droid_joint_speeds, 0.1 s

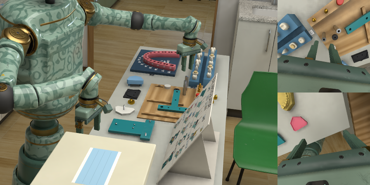R joints 70 64 -72 124 115 -113 96, 381 -278 121, 0 0 -100, 0 -100 0, 110. L joints 62 59 -48 78 113 -121 19, 502 472 124, 0 0 -100, -54 -84 0, 32. Torso joints 365. Base. Camera 1062 -1510 974, -34 83 -44, 92 40 4

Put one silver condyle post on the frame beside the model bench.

[0.00, 0.00, 0.00, 0.01, 0.00, 0.00, 0.01, 0.00, -0.28, -0.11, 0.06, -0.17, -0.36, 0.43, -0.37, 0.71, 0.000, 0.000, 0.000, 0.00]
